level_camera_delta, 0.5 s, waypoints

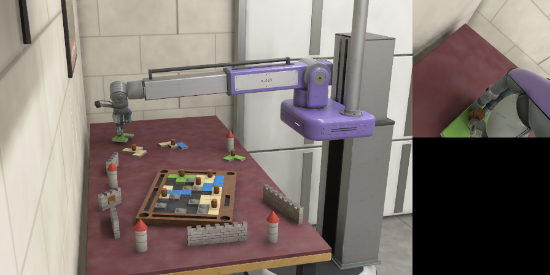R -373 631 1983, 0 100 0, -12 0 99, 10, tips 15 36 121, 23 62 123, 7 60 123, -8 30 75, -16 31 66. Base. Camera 672, 0 32 95, 100 1 0

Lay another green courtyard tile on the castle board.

R500481500500500500490t501513495i499492498m499492496r500498493l501499495 B500500500
